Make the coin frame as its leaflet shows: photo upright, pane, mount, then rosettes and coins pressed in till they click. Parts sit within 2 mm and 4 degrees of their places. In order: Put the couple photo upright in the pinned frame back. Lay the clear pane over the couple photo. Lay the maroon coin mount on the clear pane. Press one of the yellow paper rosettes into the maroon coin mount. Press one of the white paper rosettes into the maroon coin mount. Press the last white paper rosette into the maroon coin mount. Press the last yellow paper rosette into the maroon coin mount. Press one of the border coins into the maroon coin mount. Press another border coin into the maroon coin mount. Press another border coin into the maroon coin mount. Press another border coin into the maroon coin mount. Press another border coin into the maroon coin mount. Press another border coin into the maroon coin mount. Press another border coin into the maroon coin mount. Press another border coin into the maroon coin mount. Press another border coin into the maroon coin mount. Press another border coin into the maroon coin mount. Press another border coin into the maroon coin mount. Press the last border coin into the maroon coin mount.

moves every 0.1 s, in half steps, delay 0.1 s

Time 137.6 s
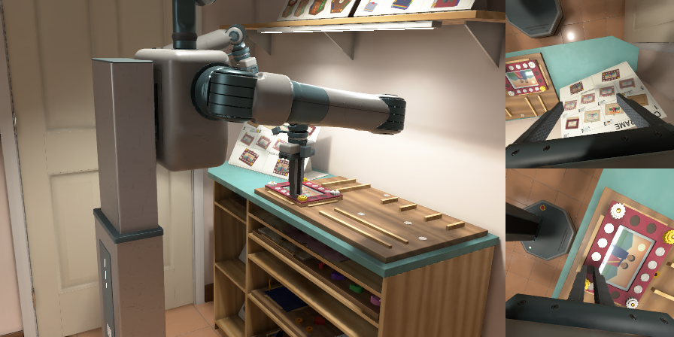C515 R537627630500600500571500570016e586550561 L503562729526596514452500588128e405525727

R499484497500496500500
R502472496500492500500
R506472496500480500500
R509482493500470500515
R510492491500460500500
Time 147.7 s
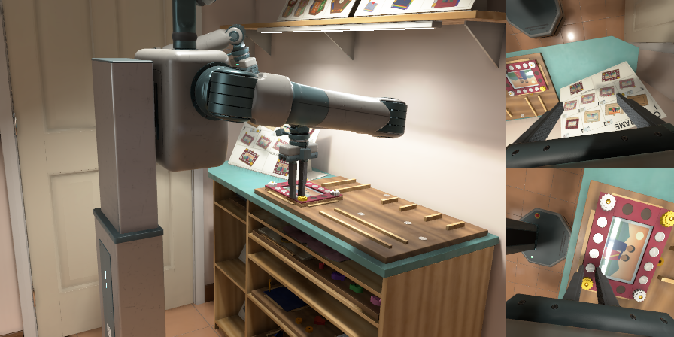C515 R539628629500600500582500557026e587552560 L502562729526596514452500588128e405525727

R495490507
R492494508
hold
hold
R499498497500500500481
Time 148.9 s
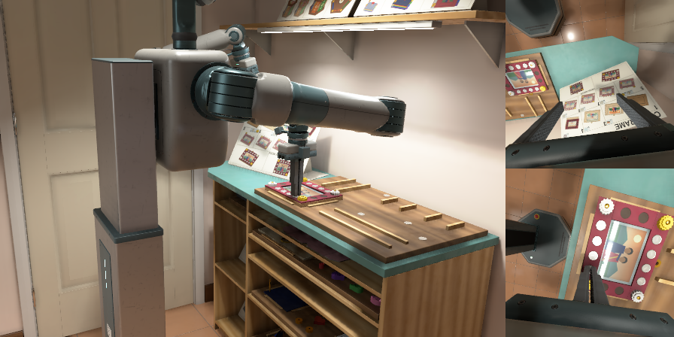C515 R538628630500600500582500557004e586551561 L502562729526595514452500588128e405525727

hold
hold
hold
R500498496
R503476493
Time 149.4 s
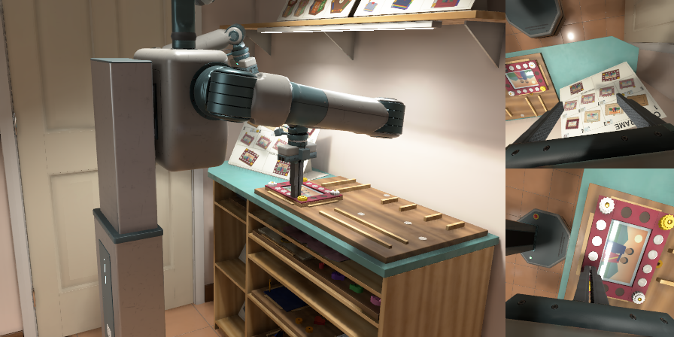C515 R538629631501600500582499557004e586552561 L502562728526595514452500588128e405525727

R527458479500498500500
R556446461500494500500
R586458443500492500500
R606476432500490500526
R613492429500490500500
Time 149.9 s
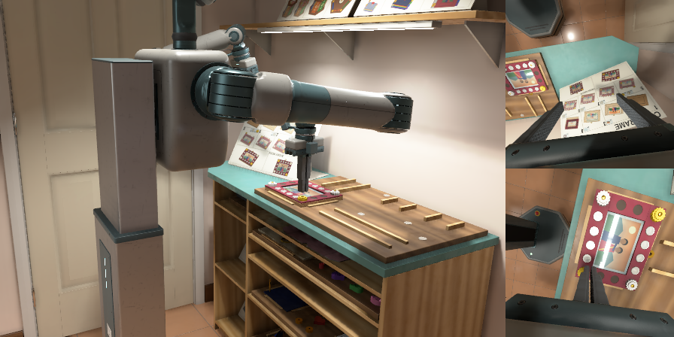C515 R545622626501600500581499559004e590547554 L502562729526595514452500588128e405525727

R618496429500488500500e526480394
R618498429500488500500
R616498428500488500500
R615500426500488500500
R611504430500490500500
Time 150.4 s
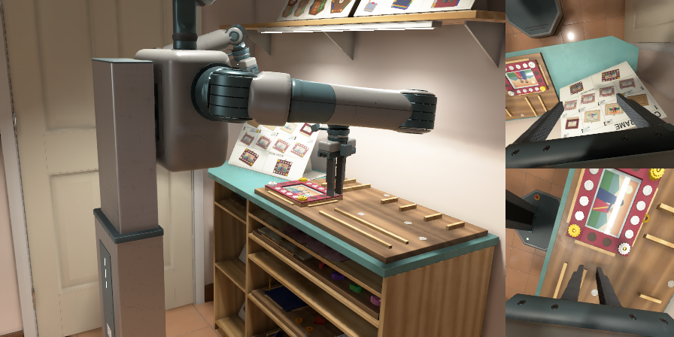C515 R569621612500600500576500566030e595544531 L502562729526596514452500588128e405525727

R587522444500492500500
R558542462
R528548480
R513540490499498497500
R503522497
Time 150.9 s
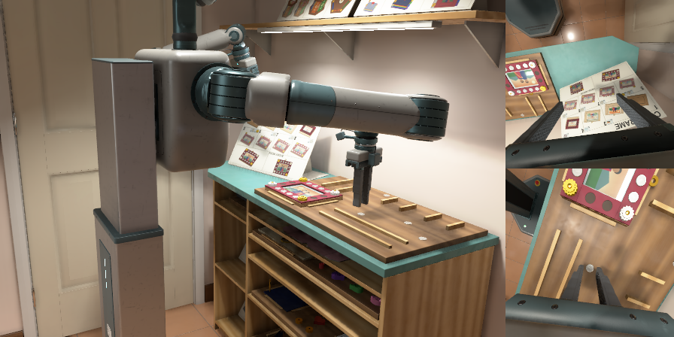C515 R586627602499600500572500569030e596546518 L502562729526595514452500588128e404525727

hold
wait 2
R499500497
hold
hold
R498510495
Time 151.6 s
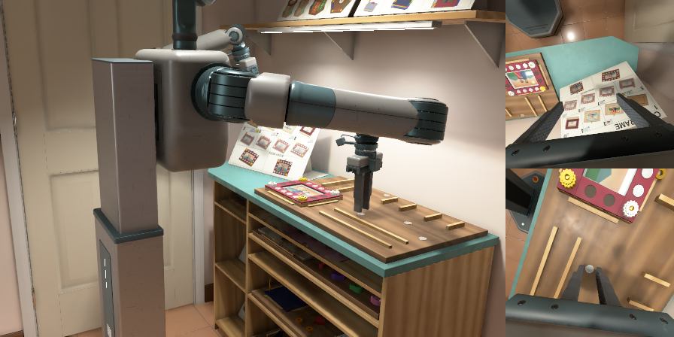C515 R586630602500600500572500570030e595547519 L502562729526596514452500588128e405525727

R499520493
R499522493
R500516496
R501508498
hold
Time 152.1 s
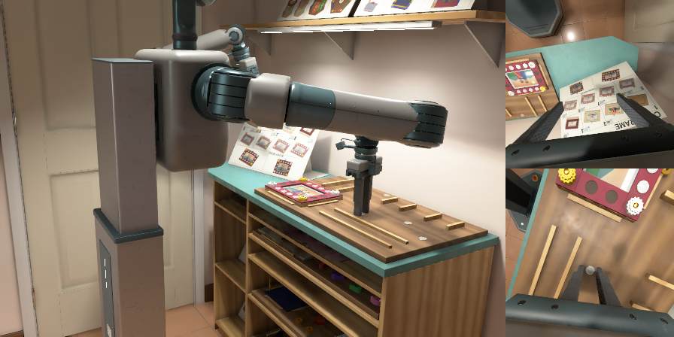C515 R586633601500600500572500570030e595549518 L502562729526596514452500588128e405525727

R499502497502500501497
hold
hold
R499502497500500500500
hold
